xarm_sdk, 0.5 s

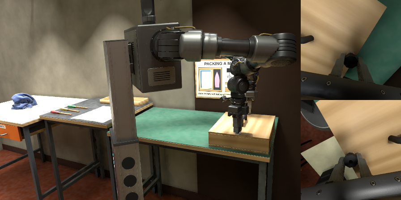R 402 -165 104, 0 0 -100, 83 55 0, 30. L 626 72 104, 0 0 -100, 49 87 0, 30. Base. Camera -230 -1143 535, 22 95 -23, 97 -24 -7
right.set_servo_cartesian([402.5, -164.9, 103.7, 179.8, 0.1, 123.6])
right.set_gripper_position(236)
left.set_servo_cartesian([625.8, 72.4, 103.9, 179.9, -0.2, 150.9])
left.set_gripper_position(235)
base.move(0.0, 0.0, 0.0)

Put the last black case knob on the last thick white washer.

right.set_servo_cartesian([401.6, -164.3, 103.4, 179.8, 0.1, 56.2])
right.set_gripper_position(0)
left.set_servo_cartesian([628.0, 72.8, 102.5, 179.9, -0.2, 85.5])
left.set_gripper_position(2)
